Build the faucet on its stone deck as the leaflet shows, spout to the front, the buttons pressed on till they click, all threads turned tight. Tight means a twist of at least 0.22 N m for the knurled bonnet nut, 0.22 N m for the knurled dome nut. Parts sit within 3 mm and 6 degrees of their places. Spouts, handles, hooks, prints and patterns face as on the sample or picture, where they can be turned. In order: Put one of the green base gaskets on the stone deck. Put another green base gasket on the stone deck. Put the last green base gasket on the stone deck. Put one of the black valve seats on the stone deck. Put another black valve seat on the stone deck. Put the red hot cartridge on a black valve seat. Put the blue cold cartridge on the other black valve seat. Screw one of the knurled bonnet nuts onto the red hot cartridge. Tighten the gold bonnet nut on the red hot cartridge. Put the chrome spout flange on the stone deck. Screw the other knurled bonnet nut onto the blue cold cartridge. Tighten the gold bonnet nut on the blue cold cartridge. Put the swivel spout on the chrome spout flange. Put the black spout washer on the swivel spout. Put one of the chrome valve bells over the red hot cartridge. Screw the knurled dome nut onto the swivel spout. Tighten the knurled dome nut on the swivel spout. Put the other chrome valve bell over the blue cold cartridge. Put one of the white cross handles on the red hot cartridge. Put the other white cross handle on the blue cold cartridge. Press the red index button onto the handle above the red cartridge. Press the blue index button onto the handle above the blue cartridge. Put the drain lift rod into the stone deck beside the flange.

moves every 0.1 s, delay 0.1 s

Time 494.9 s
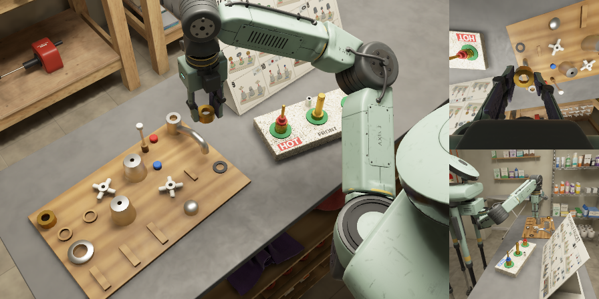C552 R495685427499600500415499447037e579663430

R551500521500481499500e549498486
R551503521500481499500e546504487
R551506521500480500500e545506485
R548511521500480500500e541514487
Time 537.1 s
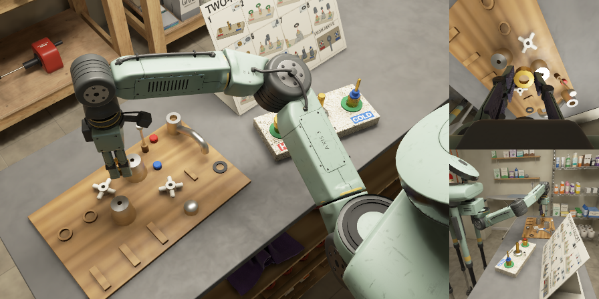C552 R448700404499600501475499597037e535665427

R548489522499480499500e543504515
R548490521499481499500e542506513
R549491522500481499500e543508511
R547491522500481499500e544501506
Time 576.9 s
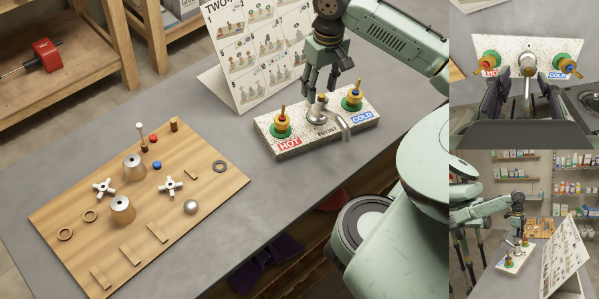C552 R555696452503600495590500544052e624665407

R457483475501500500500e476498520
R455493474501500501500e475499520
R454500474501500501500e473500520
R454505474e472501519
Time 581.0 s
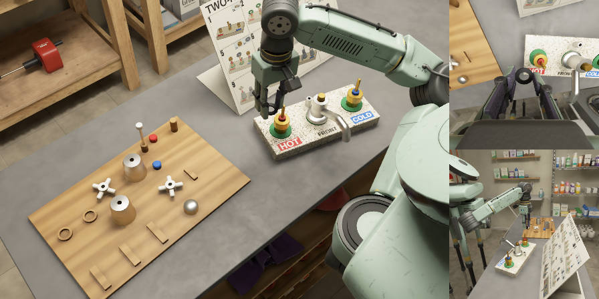C552 R528693437500600500589501545033e610666420

R549501527e529498475
R546506526e526501478
R542510524e522501480
R531514517e516498482
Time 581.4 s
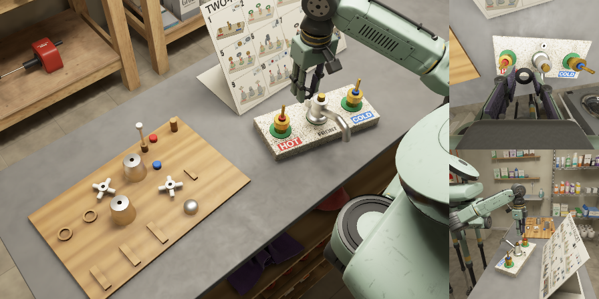C552 R549693449500600500589500545033e622666409

R519515510e511499487
R508509504
hold
hold
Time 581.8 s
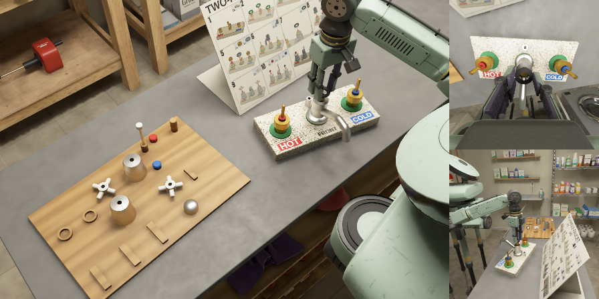C552 R558698454500600500589500545033e627667404

hold
R499503500
R499506501
R499509501
R499511500
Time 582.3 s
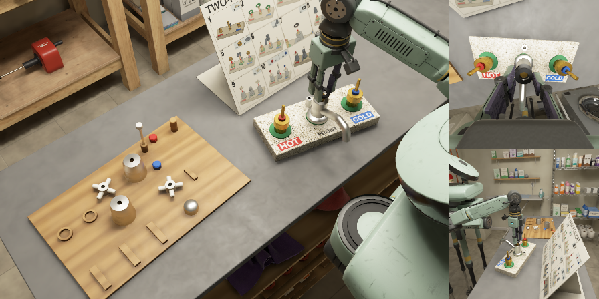C552 R558699454500600500589500545033e627667404

R499512499
R500511500
R500506500
R500502500
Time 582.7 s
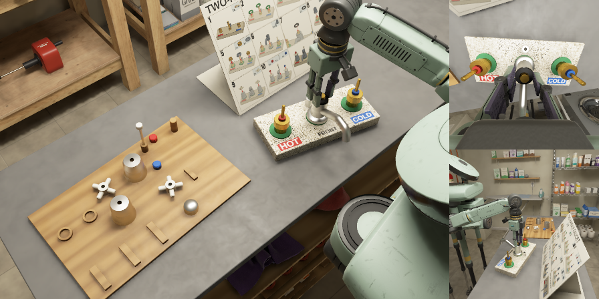C552 R558704454500600500589500545033e628670405

hold
hold
R500502500500500500514
hold
R500501500
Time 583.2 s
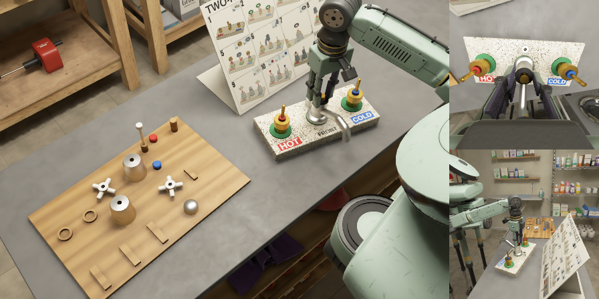C552 R558704454500600500589500545036e629670405

hold
hold
hold
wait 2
R500490500
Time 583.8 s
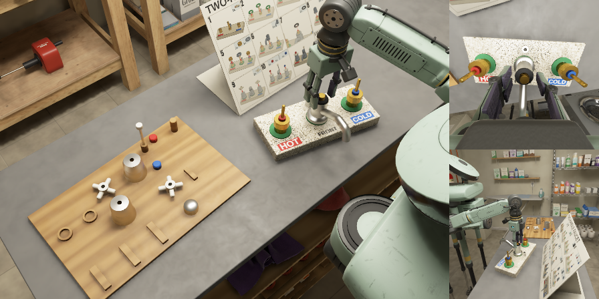C552 R558705454500600500589500545047e629670405

R498480499e495488499
R487474492e489485503
R475473485e484487509
R463479479500499500500e480493516
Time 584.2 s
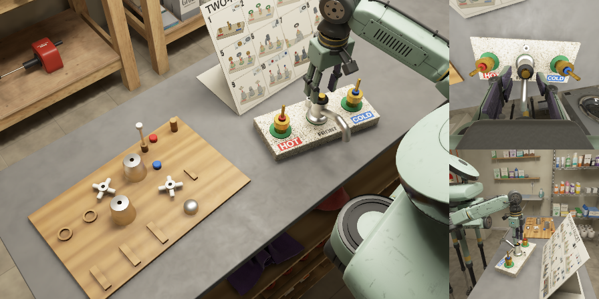C552 R556698453500600500589500545047e626666405

R458487475500498500523e476499522
R455495473e474500523
R453498472499498500500e471498522
R454501473e469499522
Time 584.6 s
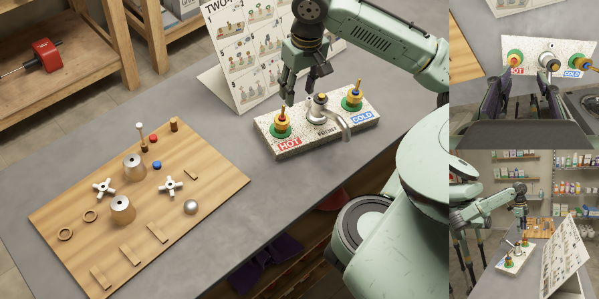C552 R539691443500600501589499546053e617664413

R455503474500499501500e468497519
R454504473500498501500e467492515
R455505473e466489512
R455506473500499500500e464488510
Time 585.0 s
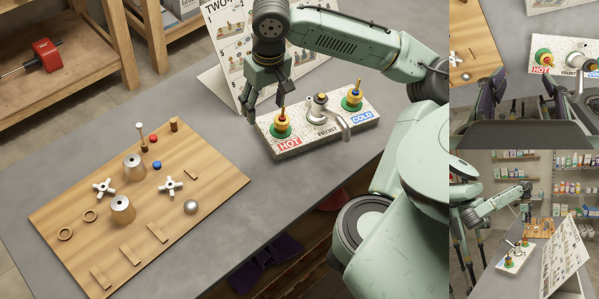C552 R519692431500600500587500548070e603662421

R454507473500498501500e461488509
R455507474e458498513
R454507473e453505515
R455509474499499500500
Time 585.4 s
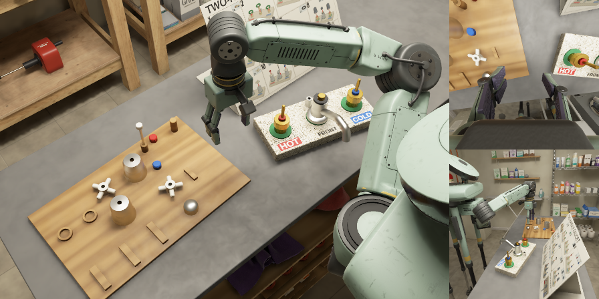C552 R500695420500600501586499550070e586658426

R454509474500498500500
R455509474500498501500e450508507
R455510474e450511506
R455512474500498501500e452505499
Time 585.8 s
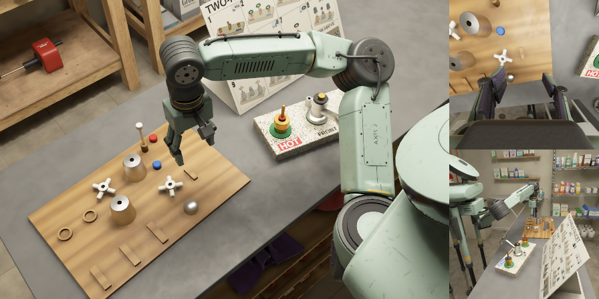C552 R478699407501600500585499552070e559661430

R454512473e453500493
R456512474500499501500e455501491
R457512475500498501500e456502489
R458513476e454511490
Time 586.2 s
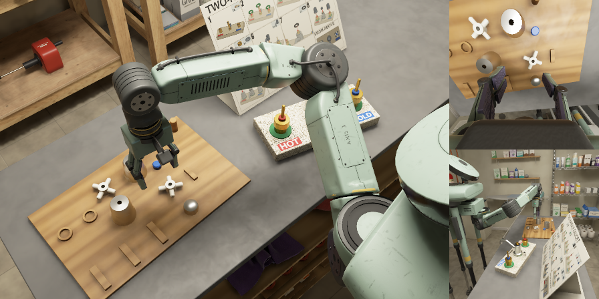C552 R461703397501600500584499554070e543661427

R461513478500499501500e456519491
R469512482500499501500
R480510489
R491504495
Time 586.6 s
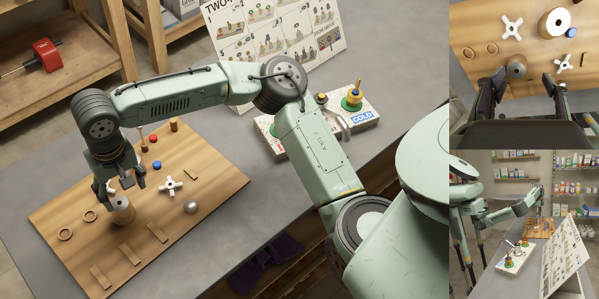C552 R445709387501600500583499555070e525666423

R497502499
hold
R500500501
hold
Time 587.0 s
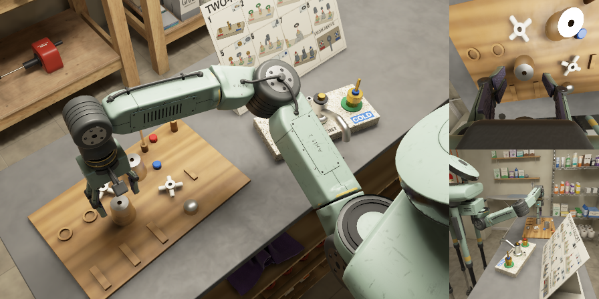C552 R442710386500600500583500556070e523667422

hold
R500507500
R500514500
R500519501
R500519501
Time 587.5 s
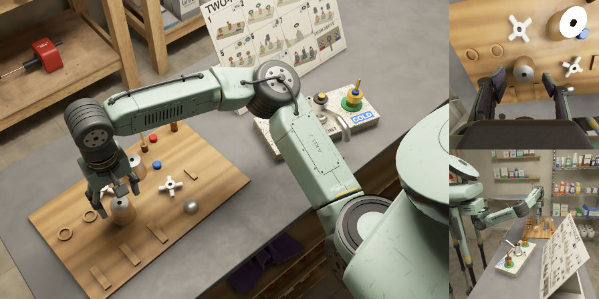C552 R442713386500600500583500556070e523669423

R500516501
R500512500500500500467
R500507500
R500503500
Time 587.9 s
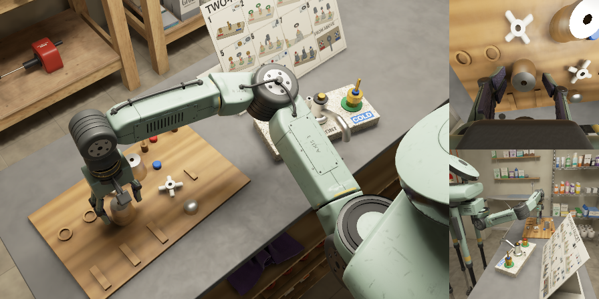C552 R442720386500600500583500556069e523672424

hold
hold
hold
R501490501500499500500e503493499
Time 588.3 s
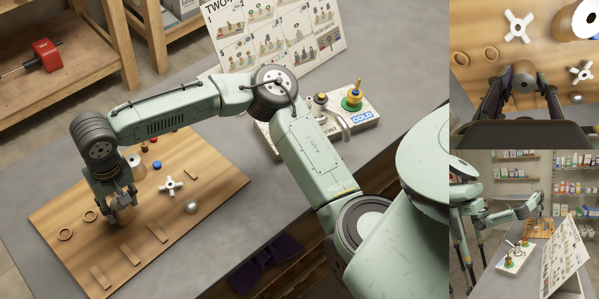C552 R442721386500600500583500556047e523673424

R504480503500497500500e504489498
R514470509500492500500e514488502
R524467515500486500500e523490507
R532467520500482500500e530491510
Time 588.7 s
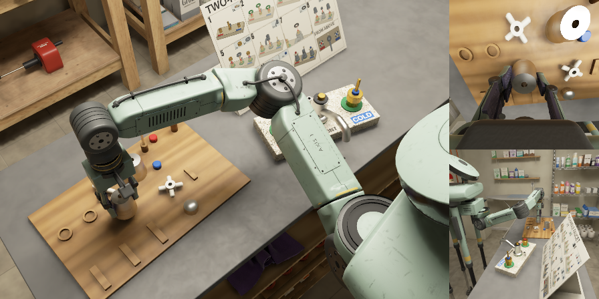C552 R445713388500600500580500560046e526669424

R537471522500481499500e533496512
R540477524500481499500e536500513
R541480526500481499500e537503512
R542482527500481499500e537505511
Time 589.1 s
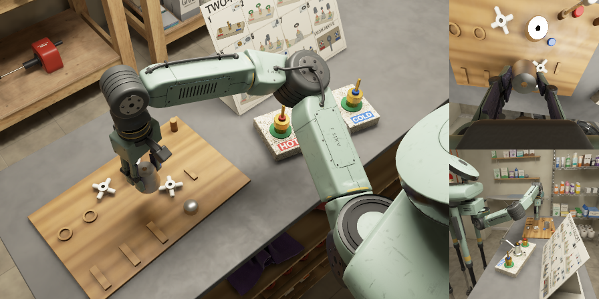C552 R462700399499600500558500581046e544667431

R543484527500481499500e542499507
R543486526500481499500e546494504
R544486527500481499500e548492500
R544487527500480499500e547494498
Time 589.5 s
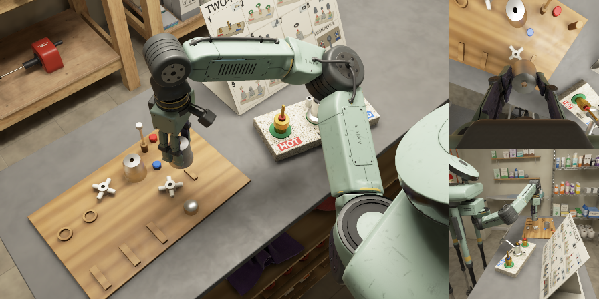C552 R478694409499600500537500593046e558667433

R543489527500481499500e546495495
R543490527500481499500e546495492
R544491528500481499500e547494489
R544492528500481500500e546494486
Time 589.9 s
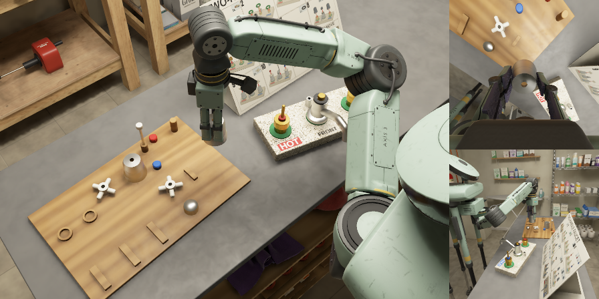C552 R496689420500600500509500600046e578665431

R545493528500481500500e544497485
R544495527500481499500e540497483
R544497527500481499500e538496481
R542499526500482499500e534500483
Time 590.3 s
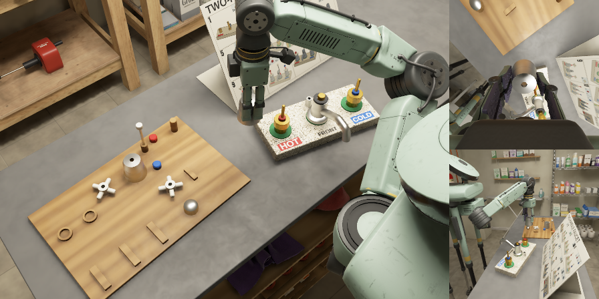C552 R516686432499600500481500598046e597664425

R539502525500483500500e530503485
R530507520500487500500e524501486
R520509512500492499500e516502490
R509506505
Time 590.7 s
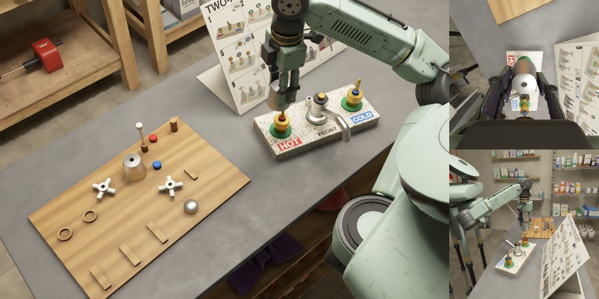C552 R532687442499600499458500591046e610664418

R502502502501499500500
hold
hold
R500505499
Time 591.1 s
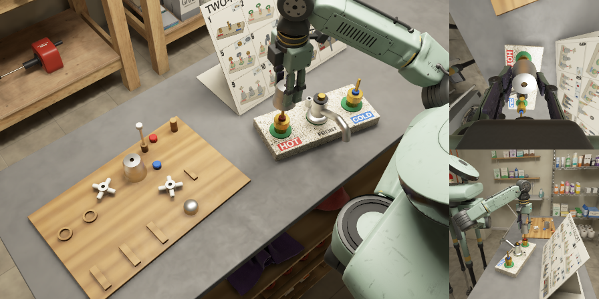C552 R534689444500600500455500589046e612665417

R500510499
R500514499
R500517499
R500523500e505509501
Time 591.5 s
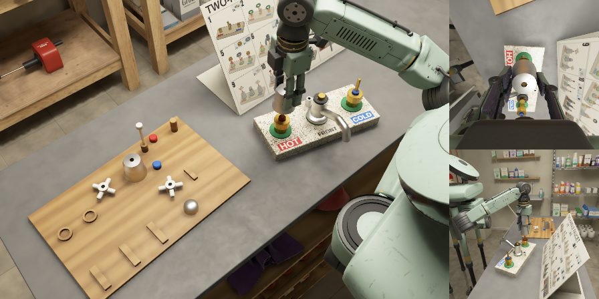C552 R534693443500600500455500590046e613667417

R500527500e506511501
R500528500e506511501
R500527500e506504497
R500522500e506495493
